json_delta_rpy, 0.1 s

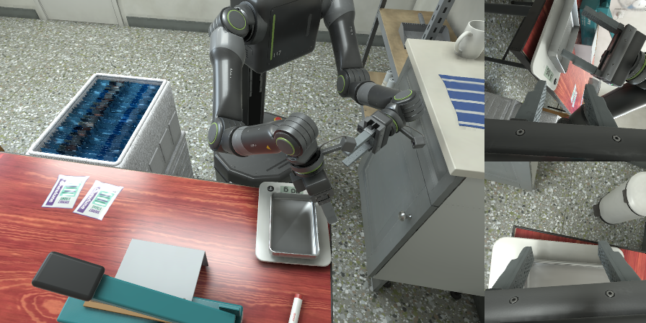R 669 -353 77, 39 24 -89, 84 -48 24, 80. L 611 -220 101, 0 -95 -31, 0 -31 95, 46. Camera 866 -721 665, -53 37 -76, 58 82 -1

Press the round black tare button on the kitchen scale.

{"right": {"position": {"x": 11.9, "y": 4.6, "z": -4.5}, "rotation": {"roll": 3.7, "pitch": 1.1, "yaw": -1.6}}, "left": {"position": {"x": 0.4, "y": 11.4, "z": 9.4}, "rotation": {"roll": -0.1, "pitch": -0.2, "yaw": 0.1}, "grip": 0.72}}
